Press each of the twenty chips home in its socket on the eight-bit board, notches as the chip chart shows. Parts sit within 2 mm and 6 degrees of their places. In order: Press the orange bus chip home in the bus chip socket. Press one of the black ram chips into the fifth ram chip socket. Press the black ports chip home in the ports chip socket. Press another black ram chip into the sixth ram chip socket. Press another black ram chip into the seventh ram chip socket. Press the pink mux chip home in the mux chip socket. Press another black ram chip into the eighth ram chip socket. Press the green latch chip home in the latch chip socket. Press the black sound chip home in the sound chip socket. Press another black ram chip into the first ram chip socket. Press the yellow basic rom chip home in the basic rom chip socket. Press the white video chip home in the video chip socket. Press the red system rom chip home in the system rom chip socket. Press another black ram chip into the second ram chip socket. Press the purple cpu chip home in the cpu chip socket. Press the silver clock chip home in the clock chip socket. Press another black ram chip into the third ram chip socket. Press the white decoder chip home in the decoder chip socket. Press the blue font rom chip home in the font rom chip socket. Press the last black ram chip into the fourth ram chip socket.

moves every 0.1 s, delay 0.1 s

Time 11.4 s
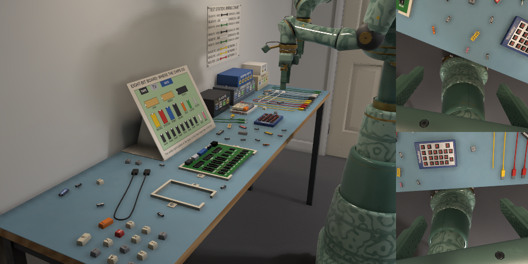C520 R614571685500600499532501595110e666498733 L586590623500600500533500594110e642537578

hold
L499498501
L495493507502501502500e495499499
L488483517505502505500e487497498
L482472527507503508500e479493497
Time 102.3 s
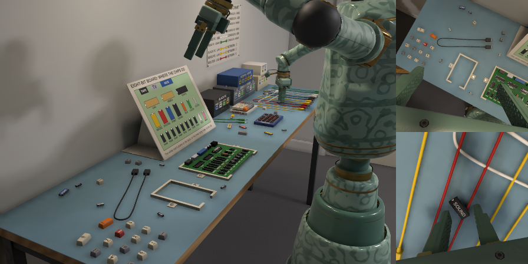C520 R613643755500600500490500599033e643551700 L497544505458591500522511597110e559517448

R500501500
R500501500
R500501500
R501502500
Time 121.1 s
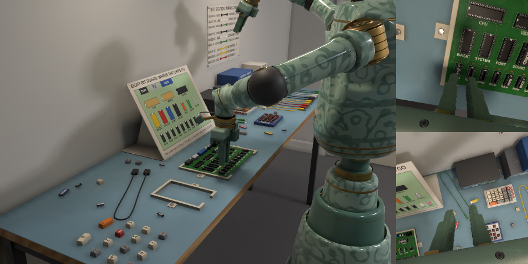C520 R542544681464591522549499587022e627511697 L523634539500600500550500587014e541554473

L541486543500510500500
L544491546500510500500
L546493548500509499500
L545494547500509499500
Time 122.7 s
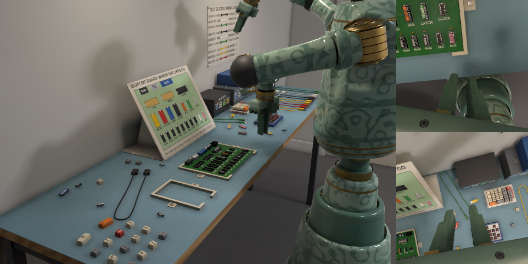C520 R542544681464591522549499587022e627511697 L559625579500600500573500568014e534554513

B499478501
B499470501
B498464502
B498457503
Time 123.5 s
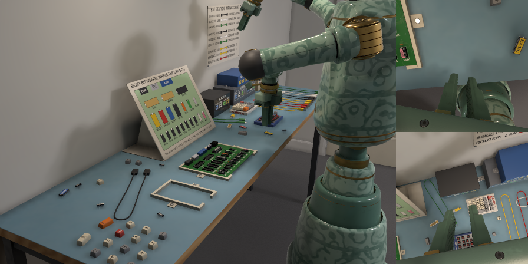C520 R550544708464591521548499588022e633511723 L568625606500600500573500569014e542554538

B498451503
B498454502
B498459502
B498465502
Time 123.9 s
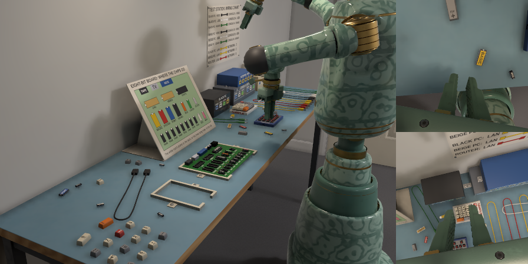C520 R554544727463591521547499588022e638511743 L573625625500600500572500569014e548554557

B498472501
B499481501
B500490500
hold
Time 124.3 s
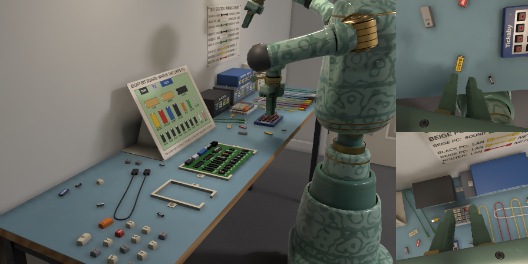C520 R557544737463591521547499588022e641511755 L576625635500600500572500569014e552554568

hold
hold
hold
hold
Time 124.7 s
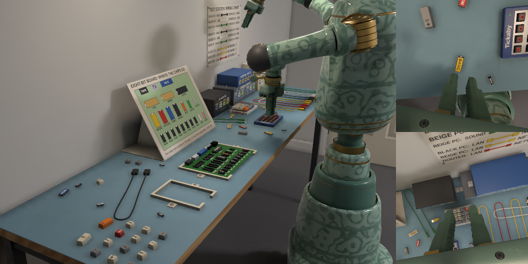C520 R557544737463591521547499588022e641511755 L576625635500600500572500569014e552554569

hold
L500501499500500500511
L500509499
L500519498
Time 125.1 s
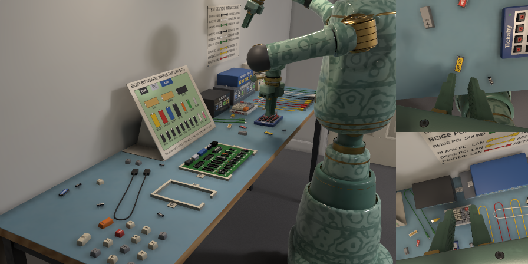C520 R557544737463591521547499588022e641511755 L576625635500600500572500569025e552554569

L499528497
L499532496
L500528497
L500520498
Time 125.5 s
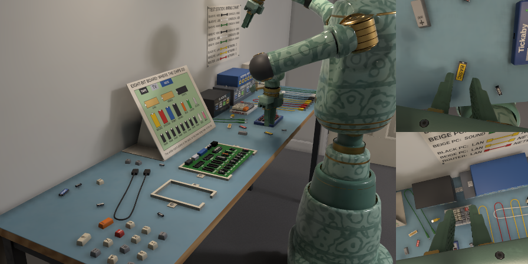C520 R557544737463591521547499588022e641511755 L576637634500600500572500569025e554561568

L500510499
hold
hold
hold
L500505500500501500500
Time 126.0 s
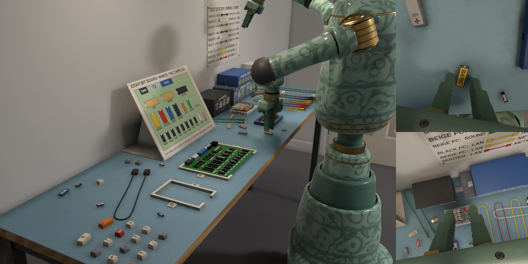C520 R557544737463591521547499588022e641511755 L576641634500600500572500569025e555565567

L500510500
L501510500
L501506500
L500503500
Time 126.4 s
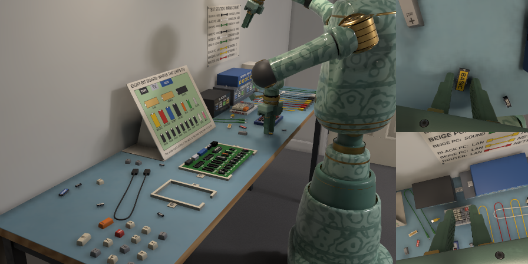C520 R557544737463591521547499588022e641511755 L576644634500600500573500569025e556567568

hold
hold
L500499499500500500475
hold
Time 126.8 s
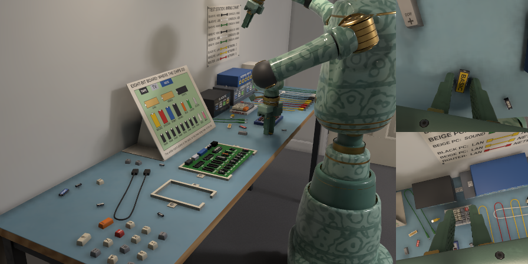C520 R557544737463591521547499588022e641511755 L576645634500600500573500569024e557567568

hold
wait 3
L501493500
L500485499
L496476495500499500500
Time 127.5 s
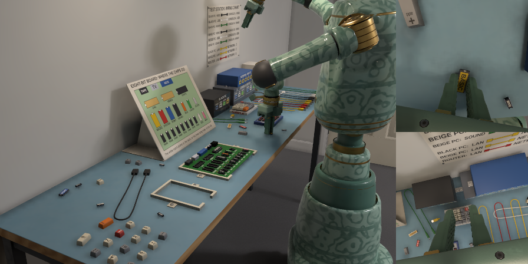C520 R557544737463591521547499588022e641511755 L576644633500600500573500569014e556567567

L492472488500498500500
L482474476500497500500
L474479465500496500500
L468486457500495500500
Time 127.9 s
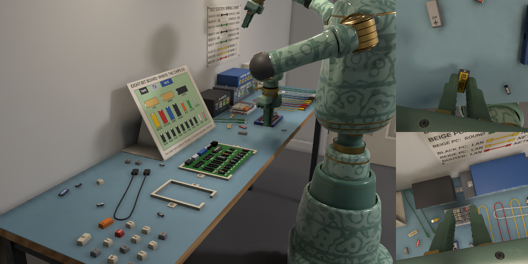C520 R557544737463591521547499588022e641511755 L572633628500600500571500570014e553559561

L465492453499495500500
L463497451499496500500
L463499451499496500500
L463500450499495500500
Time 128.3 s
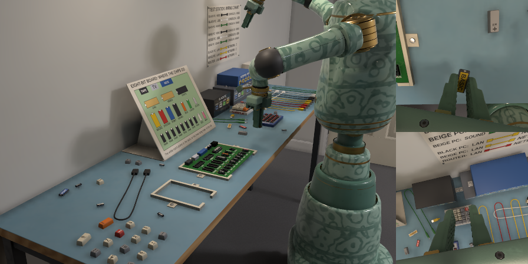C520 R557544737463591521547499588022e641511755 L558629609500600500566499575014e555553540

L463500450500495500500
L463500451500496500500
L464500452500496501500
L463500451499495501500
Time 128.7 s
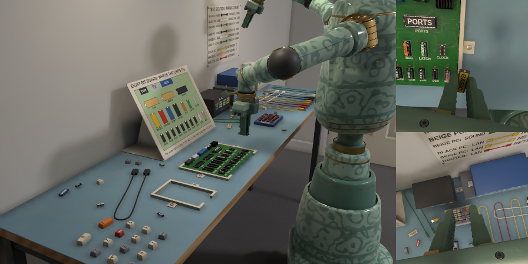C520 R557544737463591521547499588022e641511755 L543629588501600501561499579014e562550523

L464500451499495500500
L464500451499496500500
L464501451500496500500
L464503452500495501500
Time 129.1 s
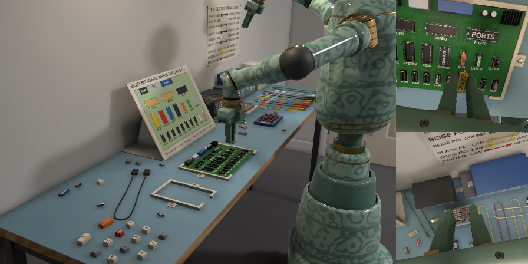C520 R557544737463591521547499588022e641511755 L528630568501600500556499583014e568548514

L464506454500495501500
L469512459499496501500
L476518468499496500500
L485520480
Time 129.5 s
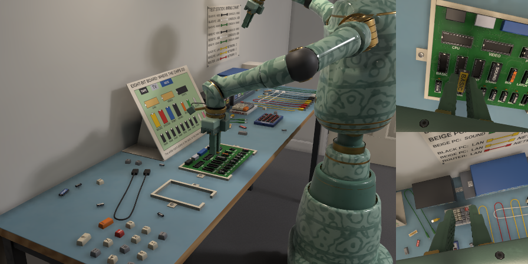C520 R557544737463591521547499588022e641511755 L514632548501600501550499586014e570549513

L493518491500498501500
L498511498
L500504500
hold
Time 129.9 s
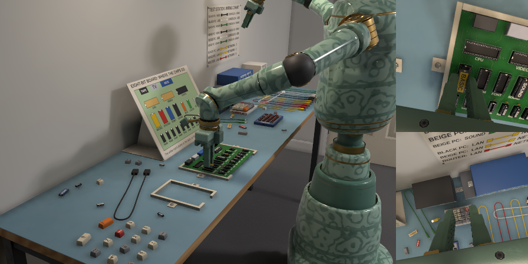C520 R557544737463591521547499588022e641511755 L510639543500600500547500588014e569553515

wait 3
L500500501
hold
L501500501
hold
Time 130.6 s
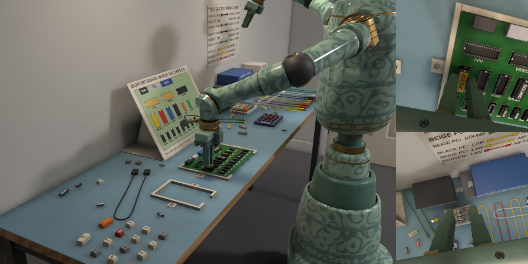C520 R557544737463591521547499588022e641511755 L510640543500600500547500588014e569553515

hold
L501501500500499500500
L501503500
L501504500
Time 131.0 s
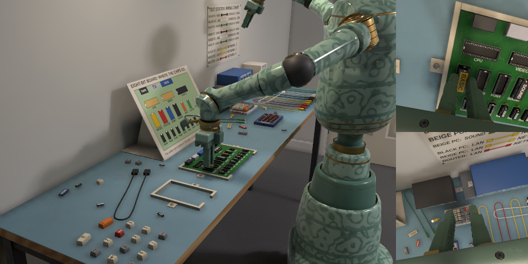C520 R557544737463591521547499588022e641511755 L510640543500600500547500588014e569553515

L500504500
L500503500
L500503500
hold
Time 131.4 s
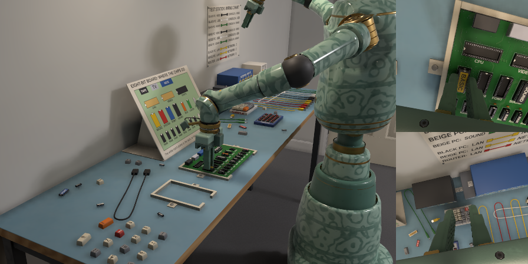C520 R557544737463591521547499588022e641511755 L510642543500600500547500588014e569554516

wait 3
L501503499
L501507499
L501510499
L501513499
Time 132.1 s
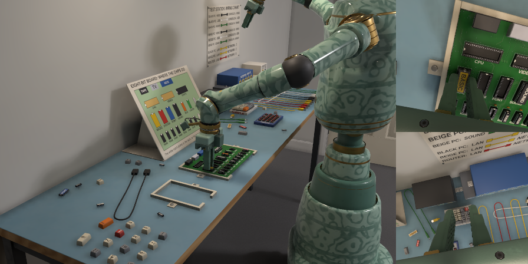C520 R557544737463591521547499588022e641511755 L510642543499600500547500588014e569555516

L501513500
hold
hold
L501507499
L501502499500500499510
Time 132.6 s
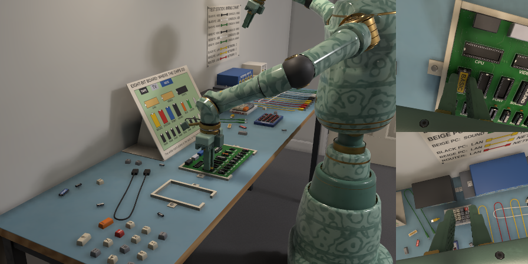C520 R558544737463591521547499588022e641511755 L510642543499600500547500588014e569555516

L501501500500500499508
hold
hold
L500497500
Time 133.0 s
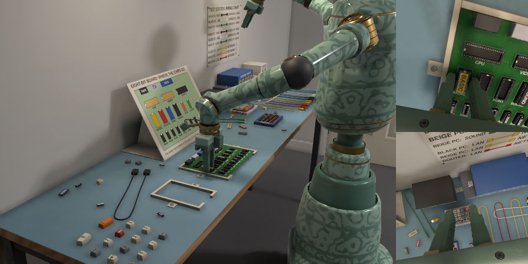C520 R557544737464591521547499588022e641511755 L510643543500600500547500588022e569555516

L500492499
L500485501500501500500
L502478507500504500500
L505474517500508500504
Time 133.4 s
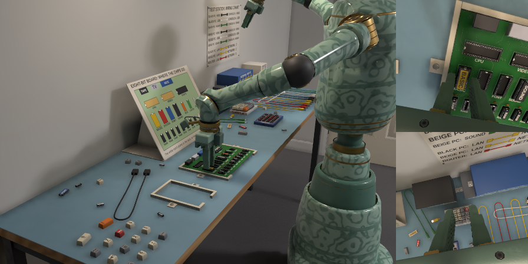C520 R557544737463591521547499588022e641511755 L510640543500600500547500588022e569553515

L508476532500512500500e495488502
L512482546500516500500e490491510
L514490556500517500500
L516496560500518500500
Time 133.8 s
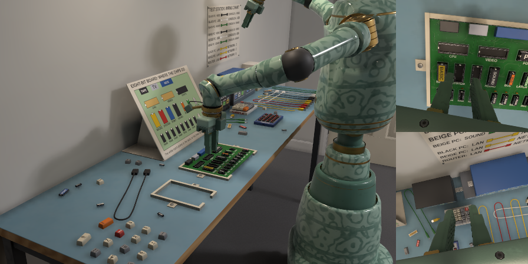C520 R557544737463591521547499588022e641511755 L513631555500600500561500579026e567549516

L516499561500518500500
L516499561500518500500
L516499561500517500500
L516500561500517500500
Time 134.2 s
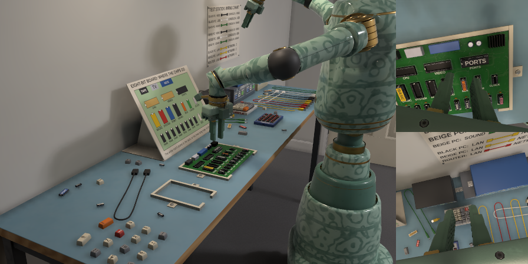C520 R557544737464591521547499588022e641511755 L519630581500600500579500561026e561551527

L516500561500517500500
L516499561500518500500
L515499560501517500500
L515499560501517500500e492503549
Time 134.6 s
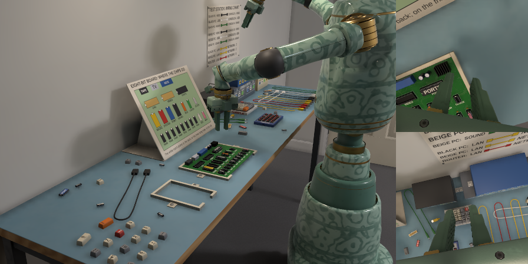C520 R557544737463591521547499588022e641511755 L525630606500600499592500539026e554553544

L516500561500517500500
L516501561500518500500
L517504560501518500500
L516508558501517500500
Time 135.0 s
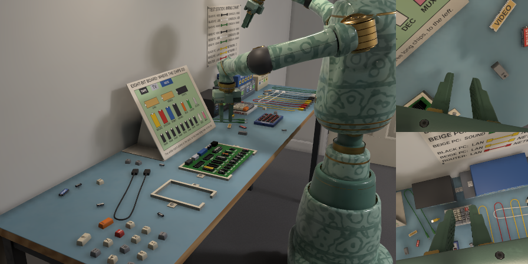C520 R557544737464591521547499588022e641511755 L530630632500600499599500515026e552555566

L513515550500516500500
L510521540500514500500
L506522523501511501500
L503520510501509501500
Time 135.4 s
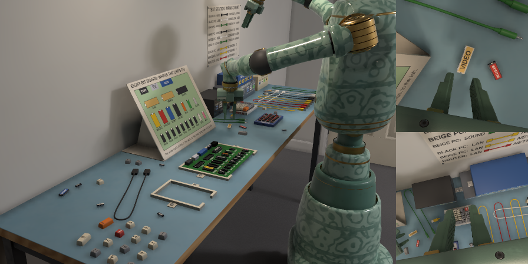C520 R557544737463591521547499588022e641511755 L535635653501600499600499492026e558561588

L500512502
L500505500
hold
hold
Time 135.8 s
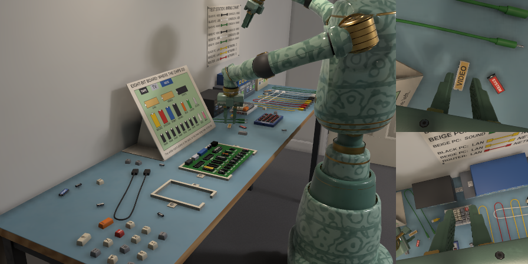C520 R557544737463591521547499588022e641511755 L536641656500600500599500484026e561564592

hold
hold
L500499499
hold
hold
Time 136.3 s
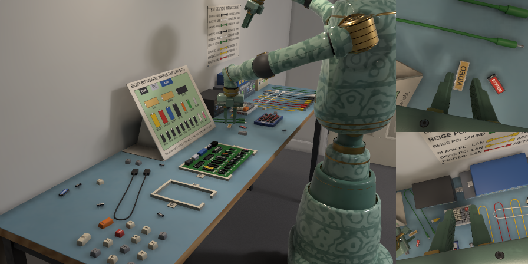C520 R557544737463591521547499588022e641511755 L536641656500600500599500484026e560564591

L500500499
hold
hold
L500504500
L499509501500501500500
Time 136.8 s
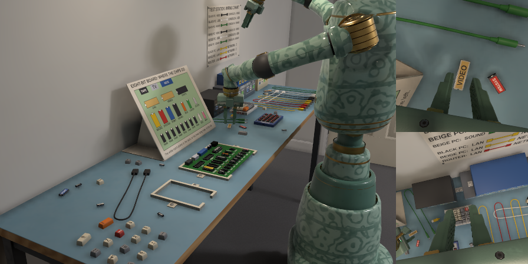C520 R557544737463591521547499588022e641511755 L536641656500600500599500484026e560564591

L500509501
L500506500
L500503500
hold
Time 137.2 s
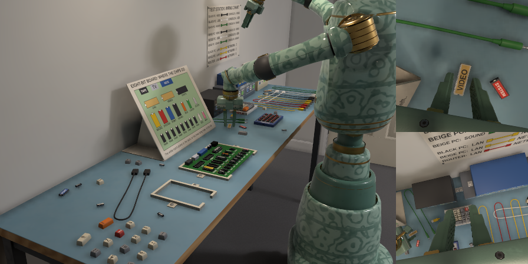C520 R557544737463591521547499588022e641511755 L536644656500600500599500483026e562566593

hold
L500499500500500500474
hold
hold
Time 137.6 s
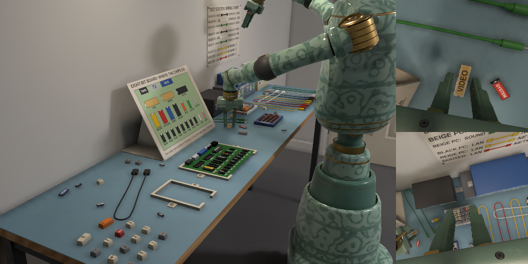C520 R557544737463591521547499588022e641511755 L536645656500600500599500483024e562566593

hold
hold
L501500499
hold
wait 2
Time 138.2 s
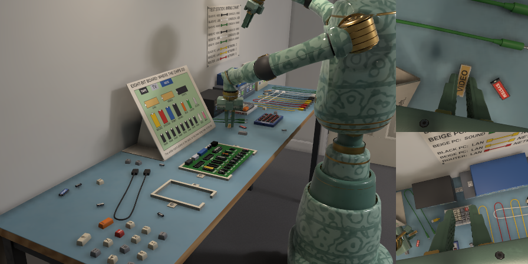C520 R557544737463591521547499588022e641511755 L536645656500600500599500483014e562566593

L500493500
L500485499
L498475493500501500500
L495470484500502500500
L490473469500504500500e482482464
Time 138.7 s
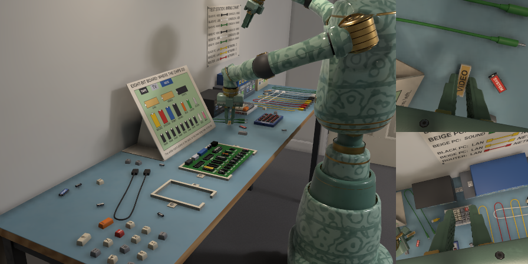C520 R557544737463591521547499588022e641511755 L535639655500600500598500483014e560563590

L486479455500505500500
L483486445500506499500
L482492440500506499500
L481497438499506500500
